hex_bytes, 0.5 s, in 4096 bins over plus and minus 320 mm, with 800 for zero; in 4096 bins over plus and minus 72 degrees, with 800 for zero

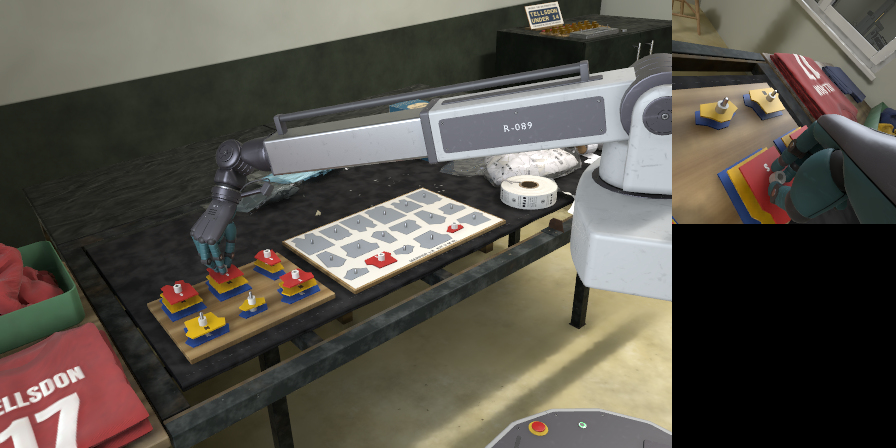R -290 597 1057, 0 100 0, -52 0 -86, 7, tips 15 36 122, 23 59 122, 6 58 122, -8 30 73, -17 31 64. Base. Camera 662, -4 44 90, 100 8 0

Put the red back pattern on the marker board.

8267827448027FE94BFFF8008008008038098038008008008027FE7EC8038067F7800800800
